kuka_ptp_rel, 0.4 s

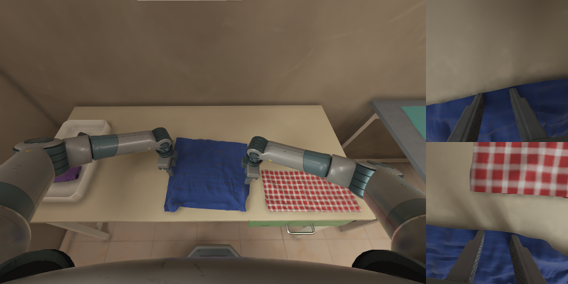R joints 42 32 -79 94 -132 77 -22, 503 -166 816, 0 0 -100, -100 9 0, 42. L joints 53 34 -93 86 -122 66 -35, 546 203 813, 0 0 -100, 100 -9 0, 43. Torso joints 937. Base. Head 0 55. Camera 128 0 1651, 57 0 -82, 0 -100 0

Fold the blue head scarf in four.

R: PTP_REL {A1 -0.05, A2 -0.10, A3 -0.03, A4 -0.28, A5 0.02, A6 -0.14, A7 -0.13}
R: GRIP(33.5)
L: PTP_REL {A1 -0.05, A2 -0.12, A3 0.01, A4 -0.33, A5 0.13, A6 -0.12, A7 -0.25}
L: GRIP(31.6)
